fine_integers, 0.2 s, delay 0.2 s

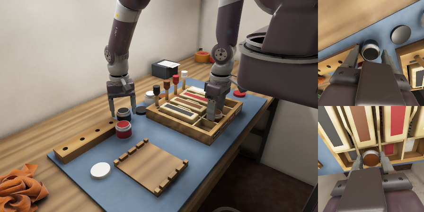R 254 -38 872, 1 0 -100, 0 -100 0, 53. L 540 148 860, 0 0 -100, -58 -82 0, 68. Base. Camera -7 579 1276, 56 -66 -50, -77 -64 -2
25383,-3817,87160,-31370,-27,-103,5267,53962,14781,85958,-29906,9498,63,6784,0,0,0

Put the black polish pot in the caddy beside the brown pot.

25338,-3814,86996,-31313,-25,-151,6767,53987,14780,85943,-29911,9592,-45,4340,-7,9,-3
